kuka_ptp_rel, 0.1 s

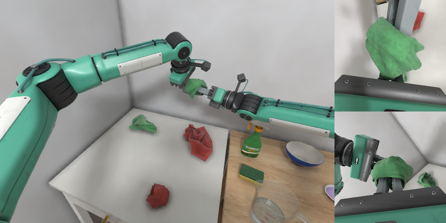R joints 100 32 -107 88 61 20 69, 735 29 1146, 40 91 7, 79 -31 -53, 9. L joints 105 22 -89 76 84 -77 -60, 763 70 1126, 45 -13 -88, -79 39 -47, 6. Torso joints 591. Base. Head 12 32. Camera 144 19 1403, 83 18 -53, 21 -98 0

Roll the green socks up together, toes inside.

R: PTP_REL {A1 -0.09, A2 -0.04, A3 0.11, A4 0.00, A5 0.42, A6 0.00, A7 0.64}
R: GRIP(9.4)
L: PTP_REL {A1 -0.01, A2 -0.07, A3 0.00, A4 -0.02, A5 0.00, A6 -0.02, A7 0.05}
L: GRIP(5.5)
